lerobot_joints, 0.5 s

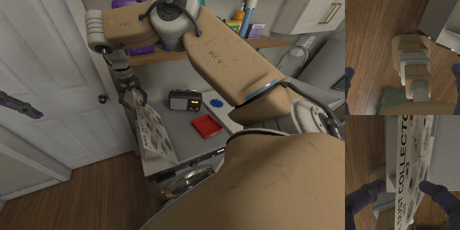R joints 121 5 -136 61 -73 46 -106, 488 -233 306, -3 -6 -100, -41 -91 6, 44, tips 0 -31 146, 0 30 147. L joints 156 -10 -146 73 -32 80 -87, 398 96 486, 0 0 -100, 0 -100 0, 126, tips 0 75 146, 0 -74 147. Torso joints 625. Base. Head -45 44. Camera 75 -59 648, 51 -51 -70, -71 -71 0
{"right_j1.pos": 121.3, "right_j2.pos": 4.5, "right_j3.pos": -135.8, "right_j4.pos": 60.8, "right_j5.pos": -72.5, "right_j6.pos": 46.3, "right_j7.pos": -106.4, "right_grip.pos": 35, "right_thumb_x.pos": 0.0, "right_thumb_y.pos": -30.7, "right_thumb_z.pos": 146.1, "right_index_x.pos": 0.0, "right_index_y.pos": 29.9, "right_index_z.pos": 146.7, "left_j1.pos": 156.1, "left_j2.pos": -10.1, "left_j3.pos": -146.4, "left_j4.pos": 73.2, "left_j5.pos": -31.7, "left_j6.pos": 79.6, "left_j7.pos": -86.8, "left_grip.pos": 100, "left_thumb_x.pos": 0.0, "left_thumb_y.pos": 74.6, "left_thumb_z.pos": 146.0, "left_index_x.pos": 0.0, "left_index_y.pos": -74.1, "left_index_z.pos": 146.5, "t1.pos": 624.6, "forward.pos": 0.0, "left.pos": 0.0, "turn_left.pos": 0.0, "pan.pos": -44.9, "tilt.pos": 44.0}

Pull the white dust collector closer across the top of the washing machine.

{"right_j1.pos": 122.2, "right_j2.pos": 10.2, "right_j3.pos": -130.5, "right_j4.pos": 67.3, "right_j5.pos": -71.2, "right_j6.pos": 41.3, "right_j7.pos": -103.0, "right_grip.pos": 35, "right_thumb_x.pos": 0.0, "right_thumb_y.pos": -31.1, "right_thumb_z.pos": 146.1, "right_index_x.pos": 0.0, "right_index_y.pos": 29.3, "right_index_z.pos": 146.7, "left_j1.pos": 156.1, "left_j2.pos": -10.1, "left_j3.pos": -146.4, "left_j4.pos": 73.3, "left_j5.pos": -31.7, "left_j6.pos": 79.6, "left_j7.pos": -86.8, "left_grip.pos": 100, "left_thumb_x.pos": 0.0, "left_thumb_y.pos": 74.6, "left_thumb_z.pos": 146.0, "left_index_x.pos": 0.0, "left_index_y.pos": -74.1, "left_index_z.pos": 146.5, "t1.pos": 624.6, "forward.pos": 0.0, "left.pos": 0.0, "turn_left.pos": 0.0, "pan.pos": -44.9, "tilt.pos": 44.0}
